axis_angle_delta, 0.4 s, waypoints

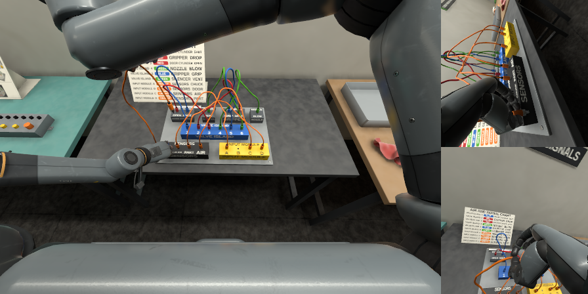R 533 209 456, 16 31 -94, 90 -43 1, 0, tips 17 37 107, 24 51 109, 6 45 63, -14 42 56. L 496 246 78, 50 28 -82, -46 89 2, 10, tips 16 -31 123, 24 -57 124, 6 -58 124, -13 -54 121. Base. Head 0 57. Camera 120 0 714, 54 0 -84, 0 -100 0

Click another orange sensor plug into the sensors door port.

right position: 0.0 0.0 0.0; rotation: 0.21 0.52 0.83 0.9; thumb: 0.0 0.6 -0.3; index: -0.1 -0.6 -0.4; middle: 0.0 0.0 0.0; ring: 0.0 0.0 0.0
left gripper: 0.1; thumb: 0.1 -1.1 -0.3; index: 0.0 0.6 -0.2; middle: 0.0 0.2 -0.1; ring: 0.0 0.2 0.0
base: 0.0 0.0 0.0
